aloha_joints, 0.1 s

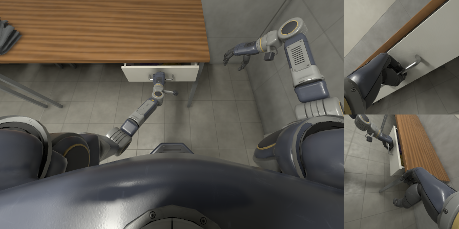R joints 56 66 -68 63 91 -78 -61, 558 -321 877, 0 0 -100, 50 87 0, 61, tips 15 9 124, 21 85 125, 4 85 125, -13 85 122, -28 87 109. L joints 2 19 -38 54 -79 -28 101, 623 63 684, 58 0 -82, -82 0 -58, 0, tips 13 -42 123, 22 -46 124, 5 -48 123, -12 -51 120, -27 -51 109. Torso joints 545. Base. Head 0 69. Camera 88 -1 1379, 36 0 -93, 0 -100 0
[0.040, 0.331, -0.659, 0.937, -1.376, -0.484, 1.762, 0.00, 0.013, -0.042, 0.123, 0.022, -0.046, 0.124, 0.005, -0.048, 0.123, -0.012, -0.051, 0.120, -0.027, -0.051, 0.109, 0.980, 1.156, -1.185, 1.105, 1.586, -1.367, -1.062, 0.63, 0.015, 0.009, 0.124, 0.021, 0.085, 0.125, 0.004, 0.085, 0.125, -0.013, 0.085, 0.122, -0.028, 0.087, 0.109, 0.545, 0.000, 0.000, 0.000, -0.001, 1.201]

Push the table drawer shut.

[0.028, 0.359, -0.648, 0.921, -1.334, -0.479, 1.731, 0.00, 0.019, -0.071, 0.108, 0.019, -0.033, 0.117, 0.004, -0.045, 0.121, -0.012, -0.051, 0.120, -0.027, -0.051, 0.108, 0.978, 1.156, -1.185, 1.101, 1.586, -1.366, -1.064, 0.63, 0.014, 0.008, 0.124, 0.021, 0.084, 0.125, 0.005, 0.084, 0.125, -0.013, 0.085, 0.122, -0.027, 0.087, 0.109, 0.545, 0.000, 0.000, 0.000, 0.000, 1.199]
